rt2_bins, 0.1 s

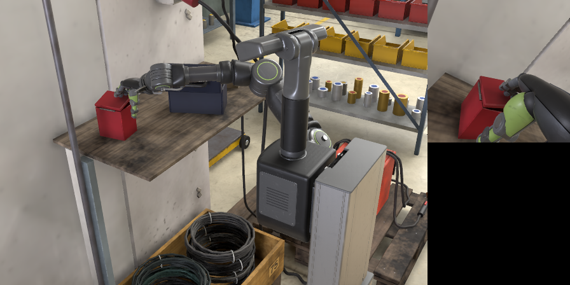R 669 -41 133, 37 6 -93, 89 -29 34, 83, tips 16 -2 113, 25 100 110, 7 102 114, -11 102 110, -29 98 91. Camera -432 984 823, 52 -70 -50, -81 -58 -3

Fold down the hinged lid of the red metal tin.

0 128 127 126 128 128 128 0 128 128 128 128 128 128 128 128 128 128 128 128 128 128 128
